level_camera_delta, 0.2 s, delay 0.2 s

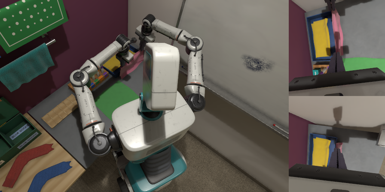R 56 920 965, -10 98 16, 77 18 -61, 2. L -67 919 813, -4 97 26, 79 19 -58, 2. Base. Camera 1799, 7 85 53, 100 -8 0

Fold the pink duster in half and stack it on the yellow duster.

R470515524507499508498 L470516523508498506499 B500500500
